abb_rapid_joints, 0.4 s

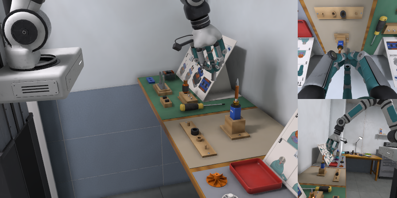R joints -8 23 111 0 29 -36, 624 85 244, 30 4 -95, 67 70 24, 12, tips 0 -14 146, 14 -5 146, 8 11 146, -8 12 146, -13 -5 145. Torso joints 779. Base. Camera 371 -875 550, 2 92 -39, 100 -5 -6
MoveAbsJ [-8.5,22.8,110.6,-0.1,29.0,-36.1], vmax, fine, tool0;
g_MoveTo 12.1;
Set_thumb [0.0,-14.2,146.0];
Set_index [13.8,-4.7,146.0];
Set_middle [8.3,10.9,145.5];
Set_ring [-8.4,11.5,145.6];
Set_little [-12.5,-4.5,145.3];
Set_torso [779.0];
Set_base [0.0,0.0,0.0];

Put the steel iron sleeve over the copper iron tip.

MoveAbsJ [-5.4,30.2,95.0,-0.2,39.5,-35.9], vmax, fine, tool0;
g_MoveTo 0.0;
Set_thumb [0.0,-9.2,143.2];
Set_index [6.8,-2.8,142.1];
Set_middle [3.5,5.5,141.5];
Set_ring [-5.1,7.1,142.7];
Set_little [-6.2,-1.6,141.5];
Set_base [0.1,0.0,0.0];
